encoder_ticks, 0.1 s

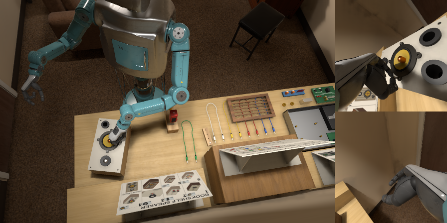R joints 3 33 18 116 37 -63 63, 498 -391 1127, 55 54 -64, 70 -71 0, 20, tips 15 22 124, 16 71 125, 6 43 74. L joints 52 19 -63 85 25 -66 19, 549 69 997, 15 22 -97, -82 57 1, 0, tips 17 -34 107, 19 -53 108, 7 -44 68. Torso joints 459. Base. Camera 805 370 2238, -38 -7 -92, -28 96 4
2081,2418,2258,3370,2470,1330,2763,20,15,22,124,16,71,125,6,43,74,2636,2262,1328,3015,2334,1299,2264,0,17,-34,107,19,-53,108,7,-44,68,459,0,0,2048

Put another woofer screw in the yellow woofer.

2081,2418,2257,3370,2470,1331,2763,20,15,22,124,16,71,125,6,43,74,2633,2258,1327,2998,2331,1314,2261,0,18,-37,105,19,-50,106,7,-44,67,459,0,0,2048
